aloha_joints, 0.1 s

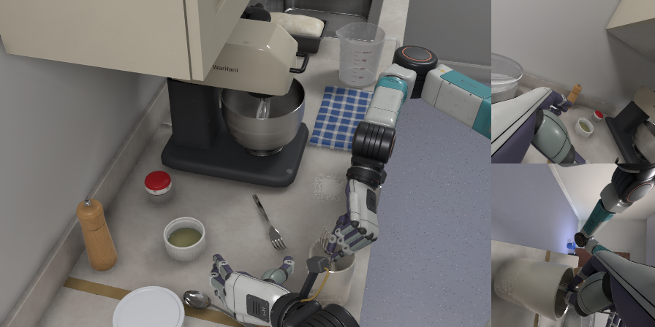R joints 93 36 -83 128 91 -39 -60, 379 111 135, 52 52 -68, -72 70 -2, 0, tips 16 41 122, 17 58 122, 7 33 71, -8 29 65, -17 31 57. L joints 25 50 22 126 78 -78 74, 477 275 249, 30 -85 -43, -94 -35 3, 93, tips 15 10 122, 21 -103 119, 4 -105 123, -13 -106 119, -28 -102 98. Torso joints 363. Camera 251 820 1003, 29 -68 -67, -92 -38 -2
[0.440, 0.873, 0.386, 2.206, 1.364, -1.366, 1.296, 1.00, 0.015, 0.010, 0.122, 0.021, -0.103, 0.119, 0.004, -0.105, 0.123, -0.013, -0.106, 0.119, -0.028, -0.102, 0.098, 1.627, 0.621, -1.449, 2.227, 1.594, -0.681, -1.047, 0.00, 0.016, 0.041, 0.122, 0.017, 0.058, 0.122, 0.007, 0.033, 0.071, -0.008, 0.029, 0.065, -0.017, 0.031, 0.057, 0.363]

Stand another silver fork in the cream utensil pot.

[0.439, 0.872, 0.387, 2.205, 1.364, -1.365, 1.295, 1.00, 0.015, 0.010, 0.122, 0.021, -0.103, 0.119, 0.004, -0.105, 0.123, -0.013, -0.106, 0.119, -0.028, -0.102, 0.098, 1.620, 0.622, -1.454, 2.227, 1.586, -0.679, -1.049, 0.00, 0.017, 0.049, 0.119, 0.017, 0.053, 0.121, 0.007, 0.033, 0.071, -0.009, 0.029, 0.063, -0.016, 0.031, 0.058, 0.363]
